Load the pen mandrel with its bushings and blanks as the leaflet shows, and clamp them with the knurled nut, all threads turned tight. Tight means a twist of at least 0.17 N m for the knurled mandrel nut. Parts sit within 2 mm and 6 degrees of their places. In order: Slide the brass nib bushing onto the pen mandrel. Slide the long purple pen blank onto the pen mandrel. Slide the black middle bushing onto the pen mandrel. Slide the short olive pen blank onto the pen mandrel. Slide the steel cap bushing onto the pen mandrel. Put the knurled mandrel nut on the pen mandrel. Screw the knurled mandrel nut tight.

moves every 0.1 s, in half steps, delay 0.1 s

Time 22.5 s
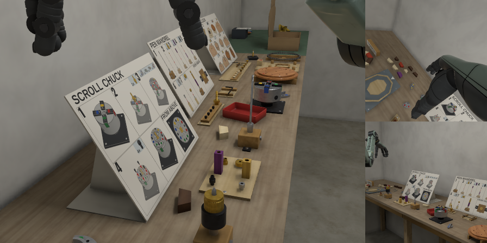C523 R486512332500600500400500498115t519487648i527625649m505626650r484626645e567518366

hold
B496500500
B486500500
B473500500
B461500500
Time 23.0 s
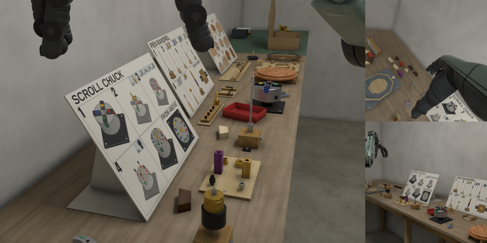C523 R489513332501600500400501498115t519487648i527625649m505626650r484626645e570518366

B453500500
B449500500
B450500500
B454500500
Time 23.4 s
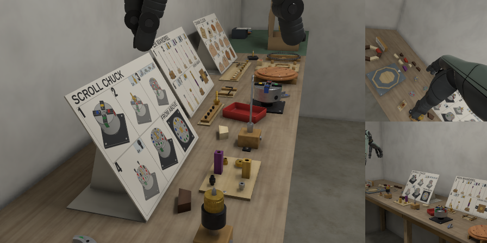C523 R512511333500600500400500498115t519487648i527625649m505626650r484626645e589518366

B463500501
B474500501
B487500500
hold
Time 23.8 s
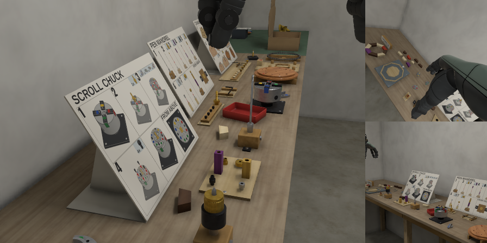C523 R527511333499600500400499498115t519487648i527625649m505626650r484626645e606518367

hold
hold
hold
hold
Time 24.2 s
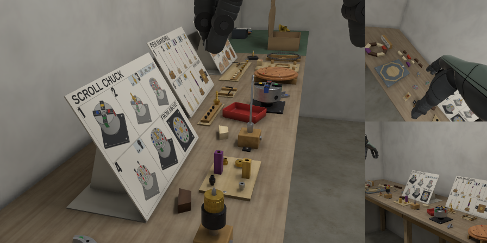C523 R525512333500600500400500498115t519487648i527625649m505626650r484626645e607518367

hold
Ri498500500m500489500r500496501
Ri496500500m500459491r500473498
Ri494500499m502435465r501432476
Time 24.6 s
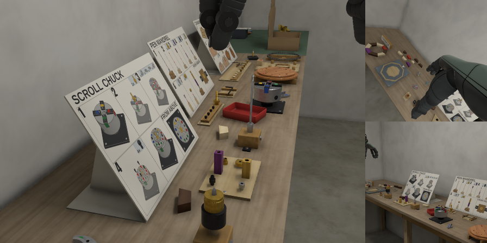C523 R526512333500600500400500498115t519487648i526625649m505619650r484624646e607518367

Ri494500499m503442447r502430446
Rm504469455r503455439
Rm502493476r502487458
Rm500497492
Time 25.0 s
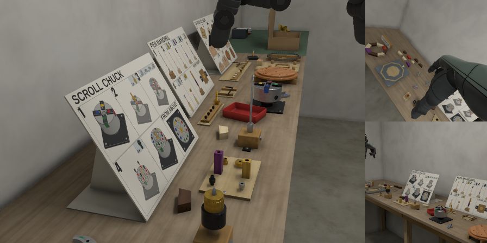C523 R526512333500600500400500498083t519487647i520625648m508553597r486549589e607518367

Rm500499494r500500495
Ri500498501
R502508513499504502500t500503501i500490502r500500499
R501520529497512505500t500507501i500486502
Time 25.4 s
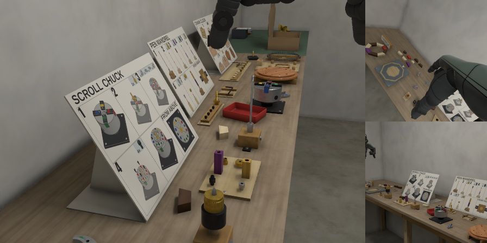C523 R526512333500600500400500498082t519487647i520624649m508552590r486548580e607518367

R503532549495522509500t500510501i500486501
R510540565494528510500t500511501i500489500
R513544574491530511500t500511500i500490500
R515546575493532512500t500511500i500489500
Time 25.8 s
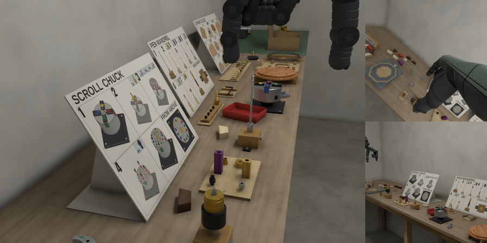C523 R527519345493600496401494516061t520499649i520606650m508552590r486548580e613525372

R515546575493534512500t500510500i500489500
R513546574493534512500t500510500i500489500
R513546574493532512500t500510500i500490500
R515548575493532512500t500510500i500489500
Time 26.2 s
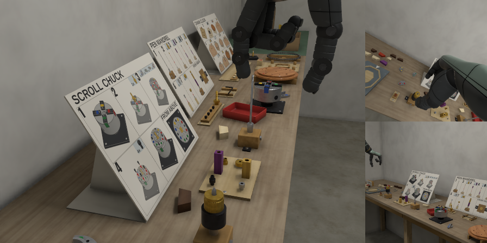C523 R530529361482598492410487541042t520511649i520593650m508552590r486548580e625536382

R515548575493534512500t500509500i501489500
R515546575493534512500t500510500i501489500
R513546574493534512500t500511500i501494500
R513548574494534513500t500511500i500494500
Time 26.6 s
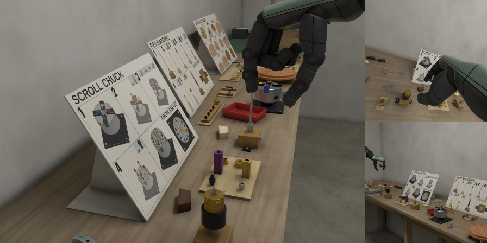C523 R533540378471595492425482563024t520523649i521580650m508552589r486548580e638542390

R513548574494532513500t500511500
R513546574492532514500t500503499i500494499
R514546572492534514500t501512497i502486496m500500497r500500497
R514546572493534512500t500502500i500501500m499500500r500500501
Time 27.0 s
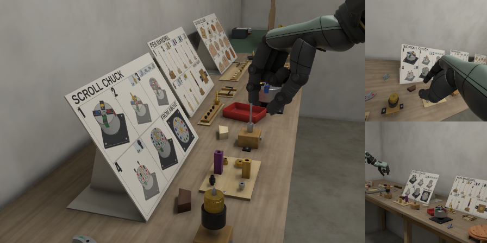C523 R535550395460591494445480581010t520533649i521574650m508552589r486548580e649546396

R514546572493534512500t500503500i500499500m500500501r500500501
R514548572493534512500t500507499i500496499m500500498r500501498
R514546572493534512500t499500501i499504501m500500501r500501500
R512546573493534512500t499498501m500500501r500500501
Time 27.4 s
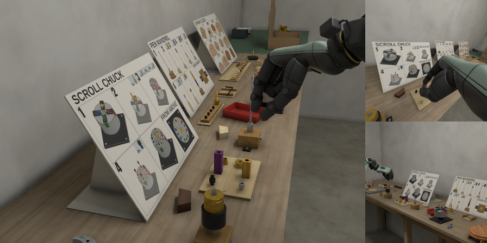C523 R538560411451587500469482593000t520541648i522568649m508552588r486549578e657548400

R513548571493532512500
R513546571494532513500t500498500
R514546572494534513500i500501500
R514546572493534512500
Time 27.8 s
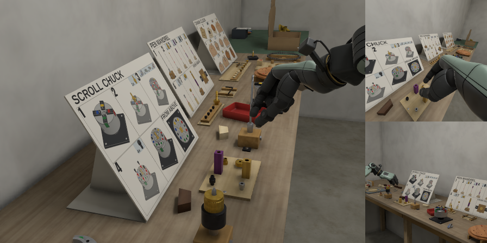C523 R540570427443582508495486599007t519537649i521575650m508552590r486548580e661548401

R511546570493534512500
R508546568493534512500
R499544556493532512500
R489544540493532512500
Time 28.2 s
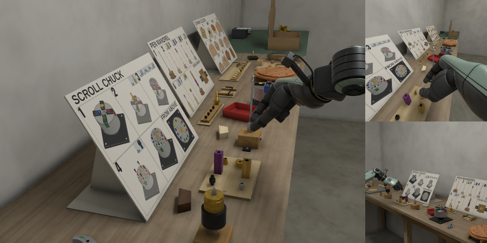C523 R542581443439577518521494598007t519537649i521575650m508552590r486548580e660548402

R483536527495526509500
R483526516495518504500
R490514505496512502500
hold
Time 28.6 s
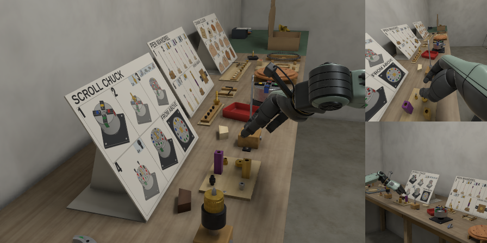C523 R539588449438574525538500593007t519537649i521575650m508552590r486548580e653547403

R500500500
hold
hold
R498500499501496498500
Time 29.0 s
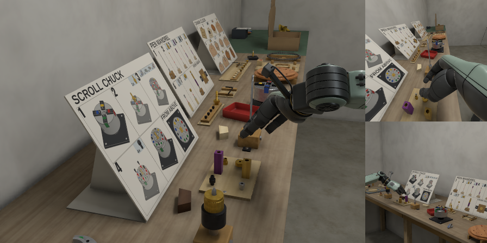C523 R539588449438574526539500592007t519537649i521575650m508552590r486548580e651547403

R497500501504488498500
R498502503506478494500
R495502504508472491500
R492500505510470492500
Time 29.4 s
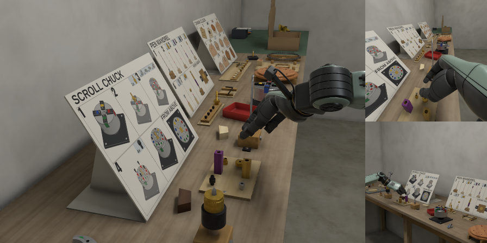C523 R538588449438576521528496596007t519537649i521575650m508552590r486548580e654547403

R492502505510468492500
R494502506509466489500
R492500505509466489500
R492500505510468492500
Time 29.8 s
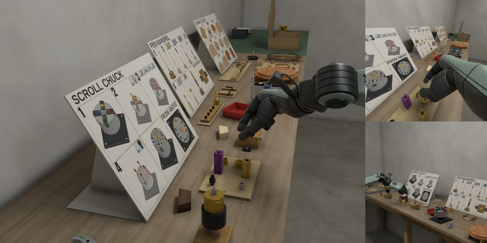C523 R537589450441580511502488599007t519537649i521575650m508552590r486548580e658548404

R492502505510468492500
R492502505509466489500
R492502505509466489500
R492502505510468492500
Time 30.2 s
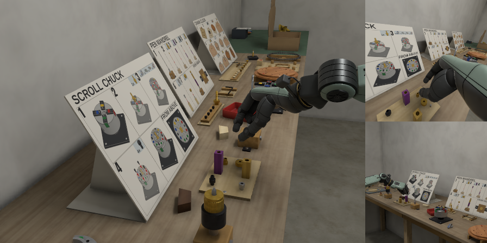C523 R535589450446584502476482595007t519537649i521575650m508552590r486548580e661548404

R492502505510468492500
R492500505509468489500
R491500504509466489500
R491500504509466489500
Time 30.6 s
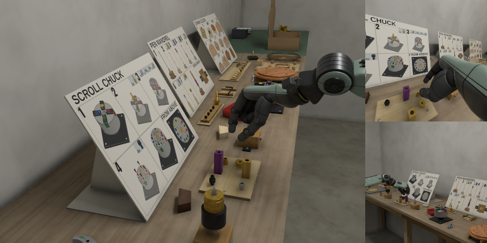C523 R533590451453588496452478585007t519537649i521575650m508552590r486548580e661548405

R491502504509468489500
R491502504510468492500
R492502502510466492500
R492502502509466489500
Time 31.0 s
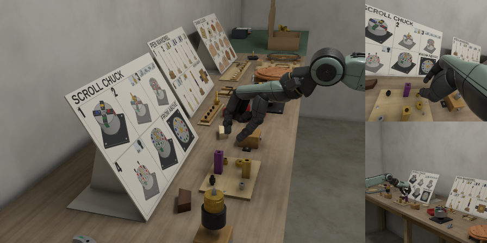C523 R532591452461592492430477568008t519537649i521575650m508552590r486548580e658548407

R491500504509466489500
R491500504509466489500
R489500503509468489500
R491502504509468489500
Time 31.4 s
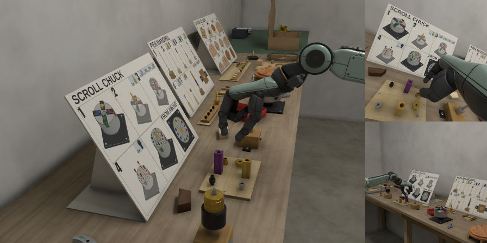C523 R530591452471595490414479546008t519537649i521575650m508552590r486548580e653547411

R492500502508466491500
R490502501508466491500
R489502503509468489500
R490502501509468489500
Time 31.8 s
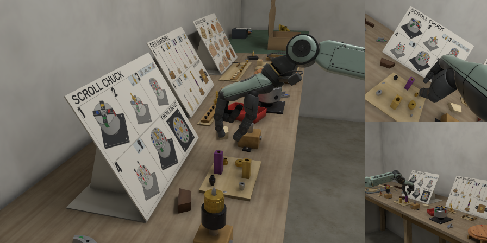C523 R528592453481598490404484521008t519537649i521575650m508552590r486548580e646545416

R492502502509466489500
R492504502509466489500
R492506502509468489500
R493512500508470491500
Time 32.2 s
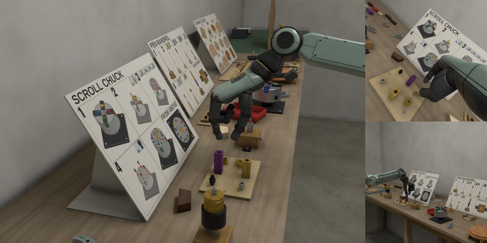C523 R526593453492599494401491495008t519537649i521575650m508552590r486548580e637541421

R495520501508470491500
R496522500507474493500
R498518499506482494500
R501512498502490497500
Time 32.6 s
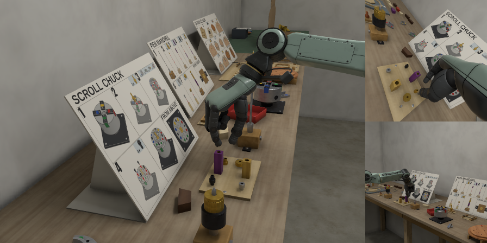C523 R526597453499600499404498473008t519537649i521575650m508552590r486548580e630538425

R501504498501496498500
hold
hold
R500504500
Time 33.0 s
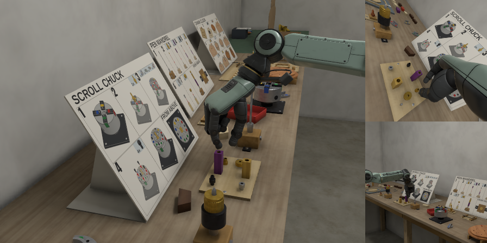C523 R526598453500600500404500470008t519537649i521575650m508552590r486548580e629537426

R499518502
R501532503
R501538503
R502538501
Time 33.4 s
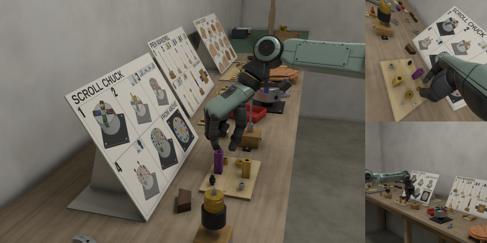C523 R526603454500600500404500470008t519537649i521575650m508552590r486548580e628536426

R500532500
R501526498
hold
R500504500
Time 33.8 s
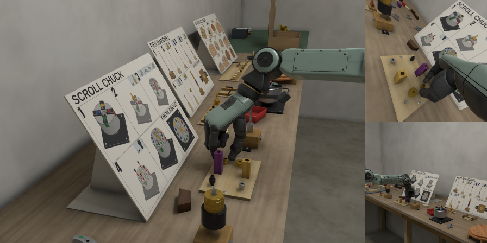C523 R526609454500600500404500470008t519537649i521575650m508552590r486548580e627536427

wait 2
Rt500502500i500498500
Rt500505500i500495500
Rt500505500
Rt500505500i501494500
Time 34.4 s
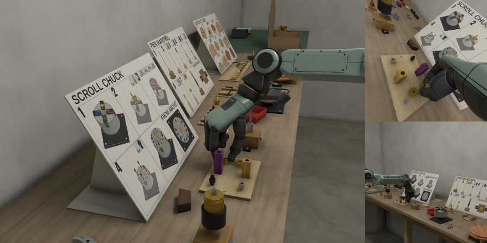C523 R526610454500600500404500471003t519540649i521572650m508552590r486548580e627536427

Rt500505500i501494500
Ri501494500
Rt500503499i500496499m500500499r500500499
Rt501504498i501496498m500500496r500500497
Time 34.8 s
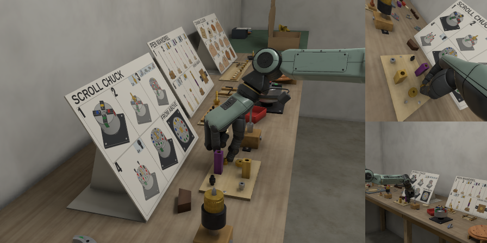C523 R526609454500600500404500471000t519543649i522569651m508552590r486548580e627536427

Rr500500496
Rm500500496
Rm500500496r500500496
hold
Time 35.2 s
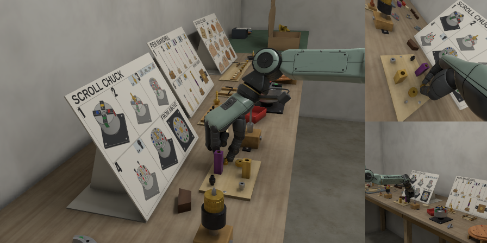C523 R526609454500600500404500471000t520543648i522569650m508553585r486548576e627536427

hold
R500476500m500500498r500501498
R503452502500504500500
R513436513500514500500
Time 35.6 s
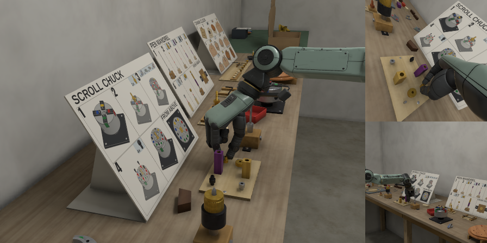C523 R526606454500600500404500471000t520543648i522568650m508553582r486549573e628536426

R523430524500524500500
R527430528500530500500
R528432531498534499500
R528436531498536499500
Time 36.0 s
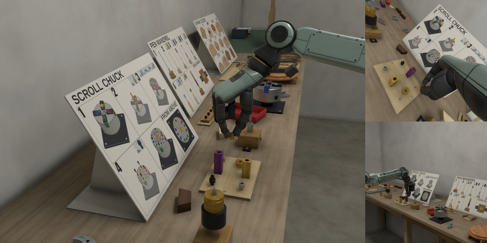C523 R531591459499600500401499490000t520543648i522568650m508553581r486550572e634540424

R527438533501536498500
R525440532501534498500
R523442531498534499500
R522448530499536497500
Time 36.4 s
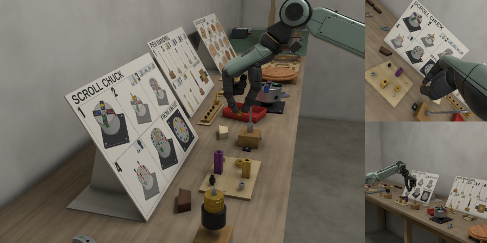C523 R537577466499600500401499516000t520543648i522568650m508553581r486550572e638542422

R520450529501536498500
R516452528501534498500
R516454528501534498500
R514456527500536500500
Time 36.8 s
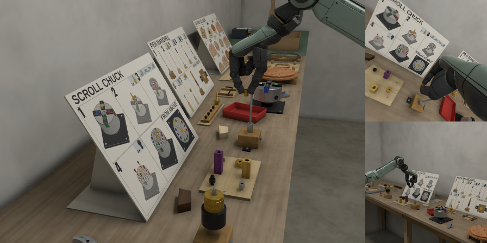C523 R541566472500600500409500542000t520543648i522568650m508553581r486550572e639542422

R514460527500536500500
R514464530501534498500
R513470532501534498500
R514480534501532498500
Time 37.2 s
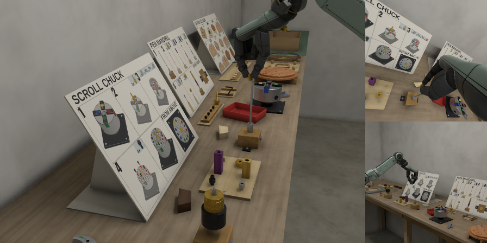C523 R545558479499600500424500565000t520543648i522568650m508553581r486550572e637541423

R516490535501528498500
R512498531501522498500
R508502521500516500500
R505502510500508500500
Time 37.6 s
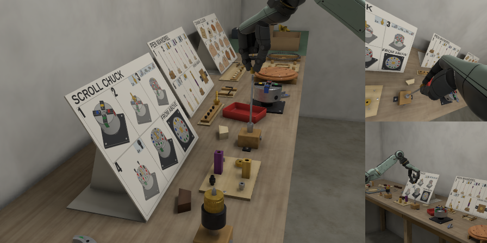C523 R547556486500600500438500578000t520543648i522568650m508553581r486550572e635540425

R502502504501502498500
hold
hold
hold
R500504500
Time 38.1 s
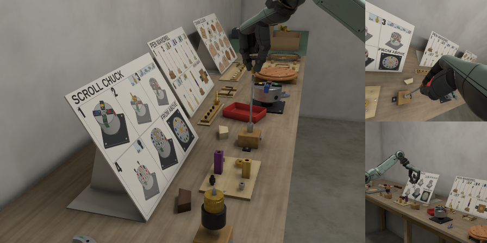C523 R548557487500600500440500580000t520543648i522568650m508553581r486550572e634539425

R500506500
R500508500
R500510500
R500510500
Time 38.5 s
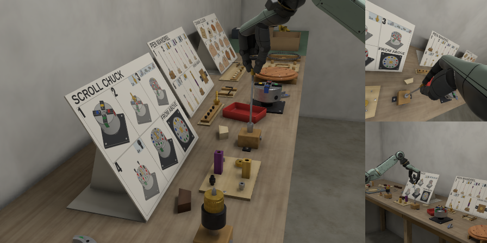C523 R548558487500600500440500580000t520543648i522568650m508553581r486550572e635540425

R500510500
hold
hold
hold
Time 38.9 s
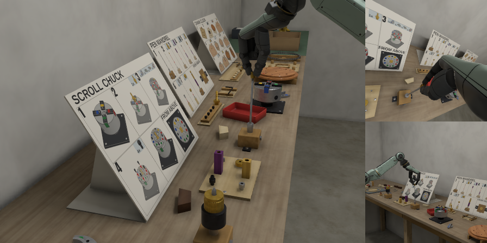C523 R548560487500600500440500580000t520543648i522568650m508553581r486550572e635540425

R500508500496500507500
R502514501490500513500
R505520503486500519500
R505526503483500525500
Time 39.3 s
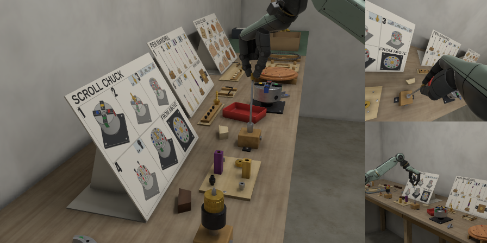C523 R548561487496600496440500580000t519543648i522568650m508553581r486550572e637541425

R507530504480500525500t503504499
R507530504479500527500
R505530503481500528500t502503500i500497499
R505532503481500528500
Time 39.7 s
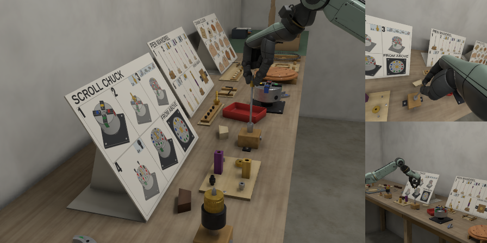C523 R548567487477596482439501580000t520543648i522568650m508553581r486550572e645543424

R505538503479500527500r500500501
R505544503479502527500m500500501
R505546503481502528500
R503550502482500526500
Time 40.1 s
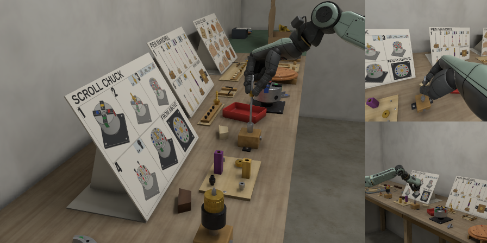C523 R549575487458585468439501580000t521543649i522568650m508553582r486550573e652545423

R503558502484500523500
R503566502487502518500
R502562501492502509500t500504499m500500499
R500548500r500500499
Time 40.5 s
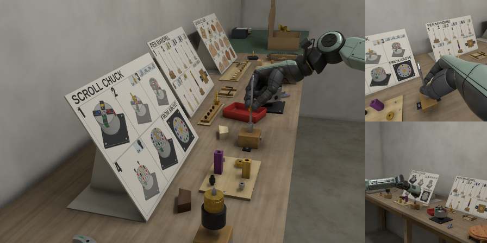C523 R549587487445572458439500580000t521543649i522568650m508553582r486550573e655546422

R500532500
R500520500
hold
R500502500
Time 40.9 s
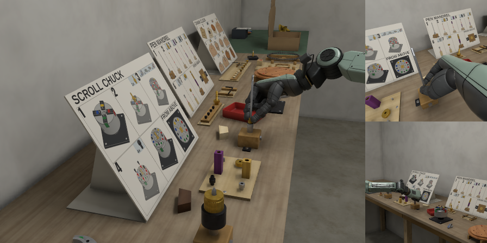C523 R549595487444570457440500580000t520543649i522568650m508553582r486550572e654545423

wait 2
R498502499t500502500i500499500
R498504499t499500500i500500501
Rt500499500i500501500
hold
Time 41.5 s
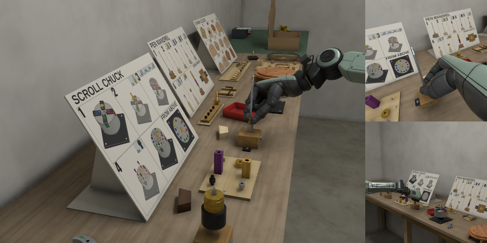C523 R549595487444571457440500580000t521543649i522569651m508553581r486550572e654545423

Rt500499500i500501499
Rt500499500i500502500
Rt500497500i500504500
Rt500496500i499504500
Ri500502500
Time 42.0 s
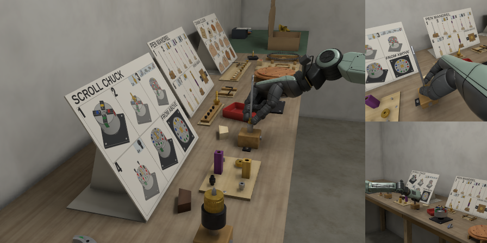C523 R549596487444571457440500580002t521540649i522571650m508553581r486550572e654545423

R509498505t499499500i499501500m500500503r500499503
R526494518t499497500i499504500m500500506r500499505
R541482525500504500500t499494500i498508500m500500506r500499506
R550460521501512498500t499493500i499508500m500499504
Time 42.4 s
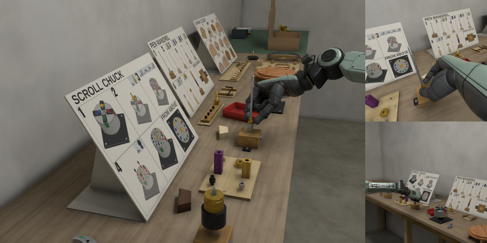C523 R551595489444571457440500580006t520537649i521574650m508552584r486549575e655545423

R547444508501520498500m500500502r500500503
R533434488500528496500m500500502
R517438468500532496500
R502450454500534496500
